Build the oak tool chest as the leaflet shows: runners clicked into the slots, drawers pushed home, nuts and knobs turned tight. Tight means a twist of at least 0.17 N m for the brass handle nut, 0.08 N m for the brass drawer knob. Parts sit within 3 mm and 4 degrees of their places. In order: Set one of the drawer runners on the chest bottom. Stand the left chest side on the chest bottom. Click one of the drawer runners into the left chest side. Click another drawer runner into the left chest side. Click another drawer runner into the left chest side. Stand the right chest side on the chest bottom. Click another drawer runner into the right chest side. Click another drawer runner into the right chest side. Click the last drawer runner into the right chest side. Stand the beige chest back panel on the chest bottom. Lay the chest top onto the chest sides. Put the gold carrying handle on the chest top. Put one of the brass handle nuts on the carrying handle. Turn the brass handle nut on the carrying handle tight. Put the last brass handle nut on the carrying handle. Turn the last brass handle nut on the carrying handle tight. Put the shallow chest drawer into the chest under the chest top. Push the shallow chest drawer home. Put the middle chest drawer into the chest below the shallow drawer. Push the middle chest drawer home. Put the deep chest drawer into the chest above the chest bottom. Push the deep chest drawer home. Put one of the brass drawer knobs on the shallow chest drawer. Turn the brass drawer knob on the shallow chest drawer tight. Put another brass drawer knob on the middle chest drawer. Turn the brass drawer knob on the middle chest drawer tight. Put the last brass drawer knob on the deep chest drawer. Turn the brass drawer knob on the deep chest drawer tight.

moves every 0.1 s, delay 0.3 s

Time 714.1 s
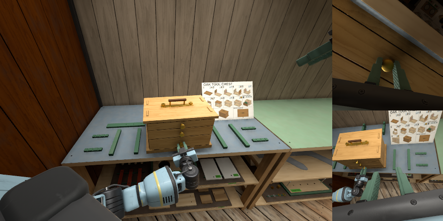C531 R602519350479573565595500531034e605527254 L522635384492517598405528487023e455620301 E530531

L500501501498501519500
L500501501498500519500
L500501501497500519500
L500500500497501520500
L500500500497501519500
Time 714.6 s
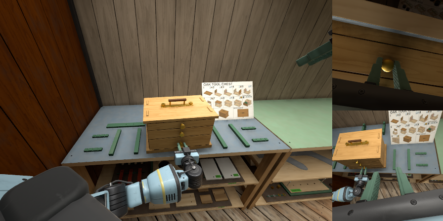C531 R602519350479573565595500531034e605527254 L521635384485518597401492487023e458618303 E530531

L500501501498500519500
L500501501498500519500
L500501501497501519500
L500501501497501519500
L500500501497500519500
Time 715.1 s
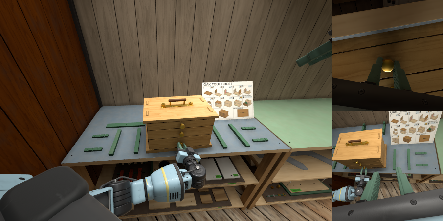C531 R602519350479573565595500531034e605527254 L521634384479516596411456488023e461616305 E530531

L500500501497500519500
L499500501497501519500
L499501501498501517500
L500501501499500509500
L500501501499500503500
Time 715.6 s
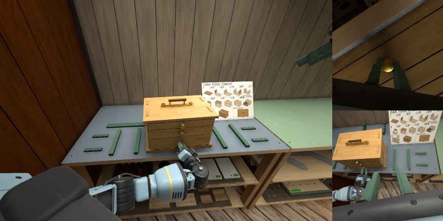C531 R602519350479573565595500531034e605527254 L521634384473512596433426491023e464614307 E530531

hold
hold
L500501501500500499519
hold
hold
hold
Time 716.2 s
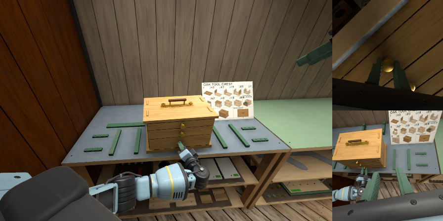C531 R602519350479573565595500531034e605527254 L521634384472510595443418492023e465613308 E530531

L500499499501500493500
L500500500504500473500
L500500500507501455500
L500499500508501447500
L500499500509500446500
